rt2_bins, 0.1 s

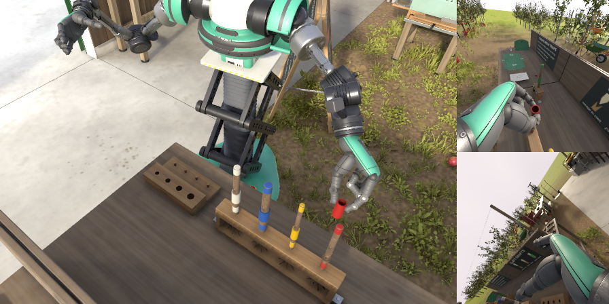R 490 -270 424, 35 94 4, 93 -34 -10, 96, tips 15 -12 123, 21 106 124, 4 106 125, -13 107 122, -28 104 102. L 653 569 346, 63 -13 -76, -18 -98 1, 6, tips 15 -33 124, 15 -63 125, 7 -45 62, -10 -43 56, -22 -42 51. Base. Camera 1144 567 953, -61 -32 -73, -47 88 0

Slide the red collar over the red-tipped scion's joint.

0 128 128 128 128 128 128 0 128 128 128 128 128 128 128 128 128 128 128 128 128 128 128 131 132 127 129 128 130 255 128 128 128 128 128 128 128 128 128 128 128 128 128 128 128 128 128 128
